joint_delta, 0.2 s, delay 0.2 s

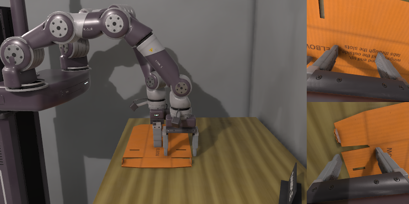R joints -7 62 13 68 0 38 -90, 547 -128 17, -2 0 -100, -99 -12 2, 84. L joints -28 52 23 77 -1 28 35, 456 -16 15, 1 0 -100, -11 99 0, 93. Torso joints 710. Base. Camera 624 -1032 424, -17 95 -25, 99 17 -3

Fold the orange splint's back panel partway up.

R501525499481500497493493 L496520500486482498520501 T499 B500500500
